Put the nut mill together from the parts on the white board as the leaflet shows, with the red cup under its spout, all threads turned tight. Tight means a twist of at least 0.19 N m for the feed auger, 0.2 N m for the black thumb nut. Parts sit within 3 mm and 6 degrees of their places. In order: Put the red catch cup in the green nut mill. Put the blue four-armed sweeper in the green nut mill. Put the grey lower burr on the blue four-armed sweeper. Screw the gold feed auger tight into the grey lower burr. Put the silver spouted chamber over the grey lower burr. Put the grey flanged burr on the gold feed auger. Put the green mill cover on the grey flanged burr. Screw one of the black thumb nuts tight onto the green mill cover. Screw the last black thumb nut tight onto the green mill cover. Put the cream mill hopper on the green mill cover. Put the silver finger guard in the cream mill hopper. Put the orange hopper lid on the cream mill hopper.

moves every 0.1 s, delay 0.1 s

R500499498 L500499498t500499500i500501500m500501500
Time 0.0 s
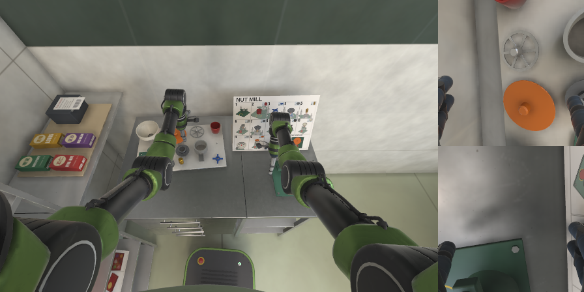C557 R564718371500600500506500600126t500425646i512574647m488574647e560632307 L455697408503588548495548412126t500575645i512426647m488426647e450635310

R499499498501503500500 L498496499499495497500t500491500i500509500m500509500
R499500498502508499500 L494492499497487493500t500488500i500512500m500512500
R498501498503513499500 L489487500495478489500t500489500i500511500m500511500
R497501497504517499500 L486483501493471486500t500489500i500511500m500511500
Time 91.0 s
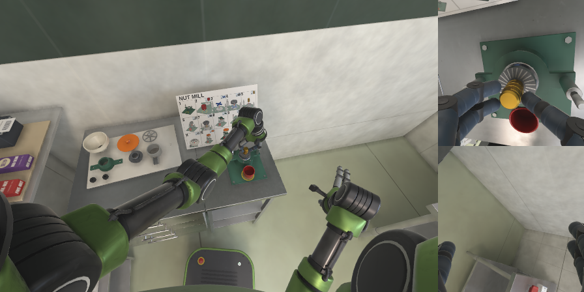C557 R603670316541562566533422553126t500425646i512574647m488574647e543656221 L533701376475597496596525513023t500520645i512481646m488481646e482632303

L500499500502458499500t500499500i500499500m500499500
Lt500496498i500502499m500502499
Lt500492497i500506498m500505498
L498499499500499500500t500494498i500504499m500504499
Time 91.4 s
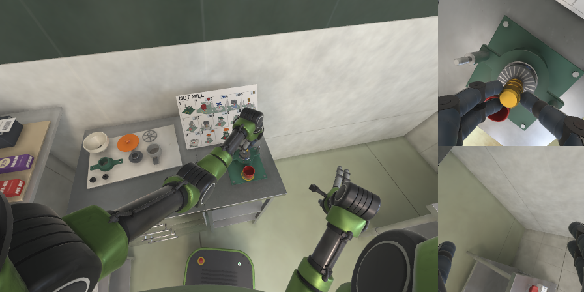C557 R603670316541562566533422553126t500425646i512574647m488574647e543656221 L533701376482597485573524564019t500518645i512482646m488483646e482633302

Li500504499m500503499
Lt500494498i500505498m500502499
L499499498500507500500t500492497i500507498m500504499
L499499497500530500500
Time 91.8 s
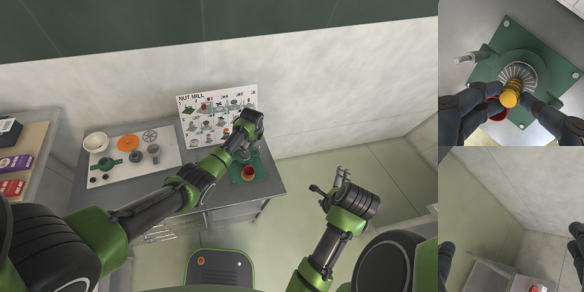C557 R603670316541562566533422553126t500425646i512574647m488574647e543656221 L533701376482597484572524565016t500517645i512483646m488486645e482633301

L499499496500552500500i500507498m500504499
L499499496500566500500t500491497i500508498m500504499
L499499496500571500500t500489496i500509497m500505498
L499499497499572500500t500488496i500510497m500506498
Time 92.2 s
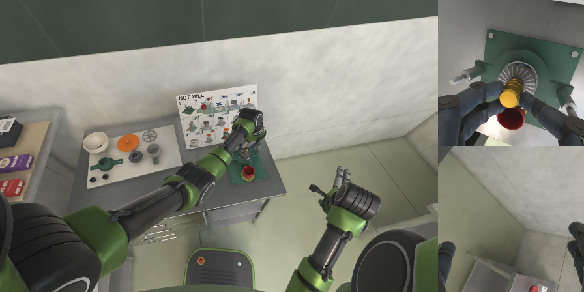C557 R603670316541562566533422553126t500425646i512574647m488574647e543656221 L533701375476597495595524521015t500517644i512484646m488487645e482633302

L498499497499573500500t500487495i500511496m500507497
L498499497499572500500t500488495
L498499498499572500500i500512496m500508497
L498498498499572500500
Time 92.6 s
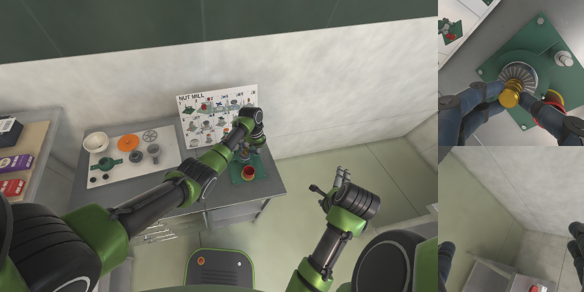C557 R603670316541562566533422553126t500425646i512574647m488574647e543656221 L532701375481597516576525440014t500516644i512483646m488487645e483630305

L498498499499572500500
L498498499499572501500
L499498499499572501500
L499498499499573501500
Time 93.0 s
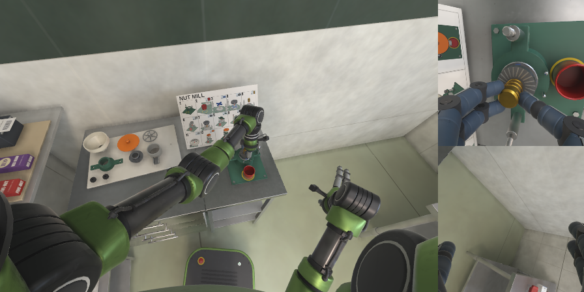C557 R603670316542562566533422553126t500425646i512574647m488574647e544656221 L532701375500597525501525403014t500516644i512484646m488487645e485627307

L500498499500573501500
L500498499500573501500
L501498499500572501500
L501498499500572501500
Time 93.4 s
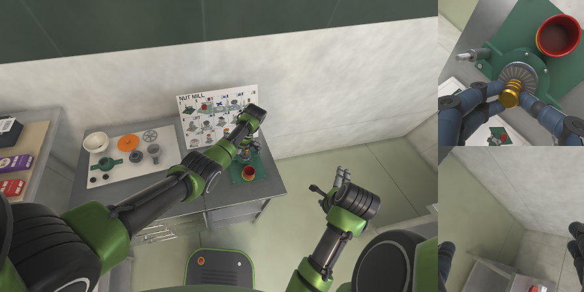C557 R603670316542562566533422553126t500425646i512574647m488574647e544656221 L532701375519597516425525438014t500516644i512484646m488487645e487626307

L501499499501573501500
L501499498501573501500
L501499498501573501500
L502499498501573501500
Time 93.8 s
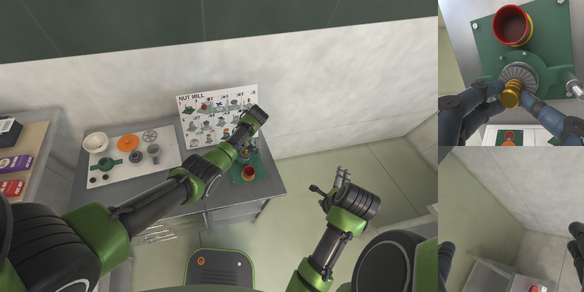C557 R603670315541562566533422553126t500425646i512574647m488574647e543656220 L532701376524597495405525519014t500517644i512485646m488488645e486628305

L502499497501573501500
L501499497501572500500
L501499497501572500500t500491498i500506498m500504499
L501499497501572500500t500497500i500501500m500501500
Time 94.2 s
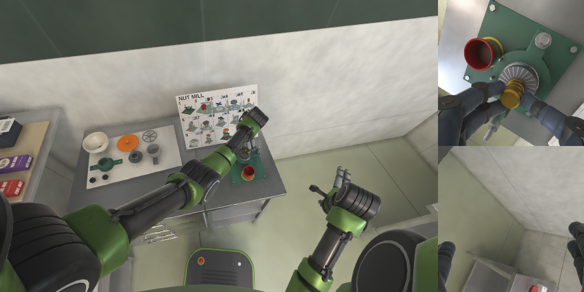C557 R603670315541562566533422553126t500425646i512574647m488574647e543656220 L532701376510597478456524586014t500518644i512485646m488489645e485631302

L501499497501558499500t500501500i500499500m500498500
L499499498501513499500t500501499i500497500m500497500
L497500498500468499500t500502499i500496500m500496500
L496500499500439499500t500502499i500496500m500496500
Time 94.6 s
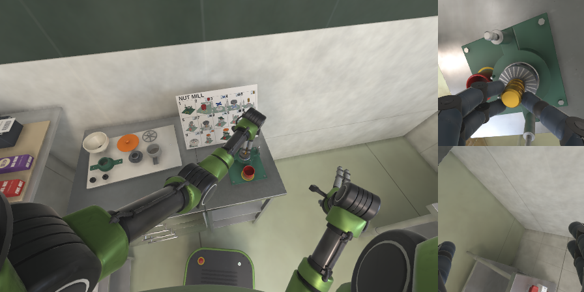C557 R603670316541562566533422553126t500425646i512574647m488574647e543656221 L532701376495597477518524596018t500520645i512484646m488487645e483633301

L496500499500430500500
L497499499501428500500t500501500i500498500m500498500
L497498498501428500500
L497499497501428500500
